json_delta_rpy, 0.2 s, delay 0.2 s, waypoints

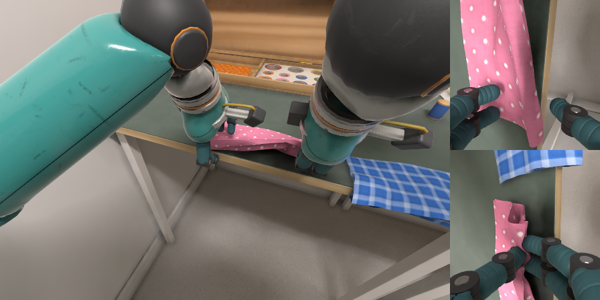R 446 -81 50, 55 -12 -83, -82 15 -56, 0, tips 0 -7 147, 12 6 148, -12 6 149. L 475 76 20, 46 -8 -88, -87 17 -47, 47, tips 0 33 146, 12 -32 147, -12 -32 146. Base. Head 10 42. Camera 190 15 262, 73 13 -67, 18 -98 0

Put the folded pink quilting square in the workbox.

{"right": {"position": {"x": 0.0, "y": -0.1, "z": 0.1}, "rotation": {"roll": 0.2, "pitch": -0.9, "yaw": 0.0}, "thumb": {"thumb_x": 0.0, "thumb_y": 13.3, "thumb_z": -5.9}, "index": {"index_x": 0.0, "index_y": -9.3, "index_z": -3.8}, "middle": {"middle_x": 0.0, "middle_y": -11.0, "middle_z": -5.0}}, "left": {"position": {"x": 1.1, "y": -0.8, "z": -3.0}, "rotation": {"roll": 0.0, "pitch": 0.2, "yaw": 0.0}, "thumb": {"thumb_x": 0.0, "thumb_y": 0.1, "thumb_z": 0.0}, "index": {"index_x": 0.0, "index_y": -0.5, "index_z": -0.1}, "middle": {"middle_x": 0.0, "middle_y": 0.1, "middle_z": 0.7}}, "base": {"forward": 0.7, "left": -0.1, "turn_left": 0.0}}
